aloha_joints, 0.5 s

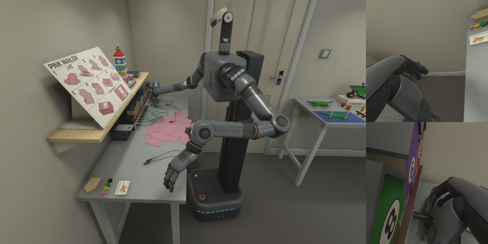R joints 10 39 -1 61 -1 -64 122, 506 -681 26, 41 -12 -90, -39 -92 -6, 0, tips 15 33 108, 24 53 110, 6 45 64, -14 42 57. L joints -36 49 23 127 35 -65 37, 385 524 175, 0 0 -100, -88 -47 0, 96, tips 17 13 122, 29 -106 123, 6 -107 125, -18 -107 121. Torso joints 736. Base. Camera 445 1035 743, -13 -85 -51, -99 15 0
[-0.624, 0.862, 0.397, 2.219, 0.608, -1.134, 0.645, 1.00, 0.017, 0.013, 0.122, 0.029, -0.106, 0.123, 0.006, -0.107, 0.125, -0.018, -0.107, 0.121, 0.170, 0.686, -0.012, 1.058, -0.022, -1.123, 2.122, 0.00, 0.015, 0.033, 0.108, 0.024, 0.053, 0.110, 0.006, 0.045, 0.064, -0.014, 0.042, 0.057, 0.736, 0.000, 0.000, 0.000]

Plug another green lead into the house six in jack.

[-0.619, 0.866, 0.394, 2.210, 0.610, -1.133, 0.643, 1.00, 0.017, 0.013, 0.122, 0.029, -0.106, 0.123, 0.006, -0.107, 0.125, -0.018, -0.107, 0.121, 0.211, 0.673, -0.032, 1.015, -0.051, -1.088, 2.155, 0.00, 0.021, 0.053, 0.098, 0.023, 0.035, 0.096, 0.006, 0.045, 0.064, -0.013, 0.043, 0.057, 0.736, 0.000, 0.000, -0.003]
